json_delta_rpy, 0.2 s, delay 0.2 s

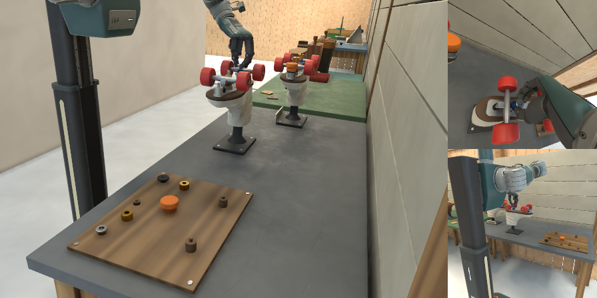R 478 106 1030, 5 -3 -100, 90 -43 5, 15, tips 15 32 124, 23 62 124, 6 61 125, -10 43 56, -22 42 51. Base. Camera 814 -921 1199, -32 86 -40, 93 36 5

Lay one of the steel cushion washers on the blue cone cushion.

{"arm": {"position": {"x": 0.3, "y": 0.0, "z": -2.9}, "grip": 0.00}}
